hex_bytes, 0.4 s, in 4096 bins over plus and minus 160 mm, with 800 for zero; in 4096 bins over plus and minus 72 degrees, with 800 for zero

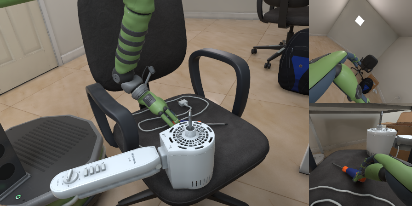R 20 531 740, 50 85 17, 35 -2 -94, 22, tips 30 47 144, 23 88 144, 5 80 144. L -294 -27 1282, 96 27 -11, -15 12 -98, 118, tips 15 27 141, 23 -110 144, 6 -110 144. Camera 987, -5 52 86, 100 10 0

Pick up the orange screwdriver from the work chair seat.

7ED7FE82C800800800F08800800800800800800800800800800800800800800800000800800800800800800800800800
